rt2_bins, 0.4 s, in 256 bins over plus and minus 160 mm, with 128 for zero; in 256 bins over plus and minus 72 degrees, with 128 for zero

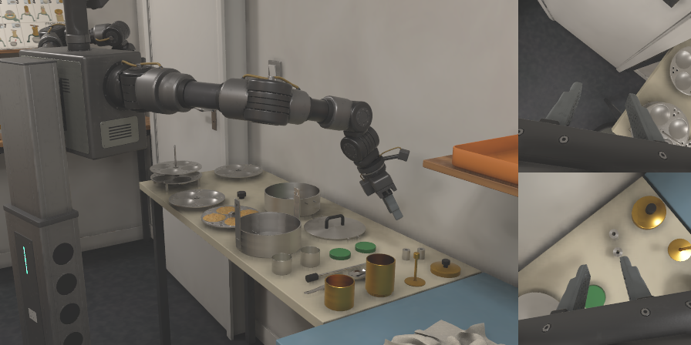R 455 -776 926, 36 -30 -88, -66 -75 -1, 42. L 539 394 1079, 42 6 -91, 14 -99 0, 60. Base. Camera -838 -1536 1455, 69 67 -28, 69 -72 -1

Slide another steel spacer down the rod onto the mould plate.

0 136 104 101 128 128 122 159 128 128 128 128 128 128 116 128 128 128
